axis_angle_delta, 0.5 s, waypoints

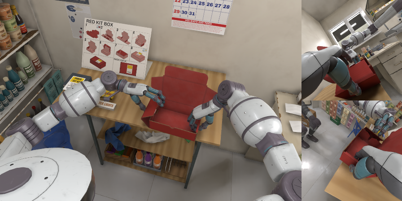R 779 -326 851, 0 -20 -98, -5 98 -20, 5, tips 30 72 142, 30 98 154, 6 96 155. L 794 -71 909, -3 -72 -70, 3 70 -72, 95, tips 21 7 153, 30 -109 155, 6 -108 155. Base. Camera 75 -253 1720, 67 18 -72, 28 -96 2

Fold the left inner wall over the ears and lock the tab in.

right position: 0.0 -0.4 -1.6; rotation: -0.98 0.11 -0.13 2.3; gripper: 0.0; thumb: 0.2 2.1 -1.5; index: 0.0 -1.3 -0.1; middle: 0.0 -0.8 0.0
left position: 0.2 -0.9 -0.5; rotation: 1.00 -0.01 0.00 4.8; gripper: 7.8; thumb: 0.0 -0.1 0.0; index: 0.0 1.6 -0.1; middle: 0.0 1.6 -0.1
base: 0.0 0.0 0.0
